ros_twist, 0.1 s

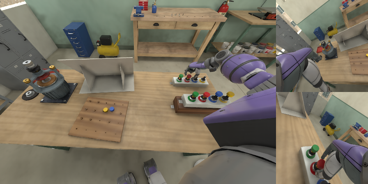R 455 -590 88, 0 0 -100, 96 27 0, 24, tips 15 20 124, 15 74 125, 6 43 74, -10 40 66. L 339 383 429, 0 0 -100, -100 0 0, 96, tips 15 12 123, 21 -106 124, 4 -106 125, -12 -107 122. Base. Head -24 53. Camera 145 -30 567, 55 -25 -80, -41 -91 0

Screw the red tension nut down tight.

right_twist: {linear: {x: -0.003, y: -0.005, z: -0.008}, angular: {x: 0.02, y: -0.02, z: -0.07}}
right_gripper: {position: 0.019}
right_thumb: {thumb_x: 0.000, thumb_y: 0.038, thumb_z: 0.000}
right_index: {index_x: 0.000, index_y: -0.030, index_z: 0.000}
right_middle: {middle_x: 0.000, middle_y: 0.000, middle_z: 0.000}
right_ring: {ring_x: 0.000, ring_y: 0.000, ring_z: 0.000}
left_twist: {linear: {x: 0.000, y: 0.000, z: 0.000}, angular: {x: 0.00, y: 0.00, z: 0.00}}
left_gripper: {position: 0.096}
left_thumb: {thumb_x: 0.000, thumb_y: 0.000, thumb_z: 0.000}
left_index: {index_x: 0.000, index_y: 0.000, index_z: 0.000}
left_middle: {middle_x: 0.000, middle_y: 0.000, middle_z: 0.000}
left_ring: {ring_x: 0.000, ring_y: 0.000, ring_z: 0.000}
cmd_vel: {linear: {x: 0.000, y: 0.000}, angular: {z: 0.00}}
head: {pan: 0.00, tilt: 0.00}
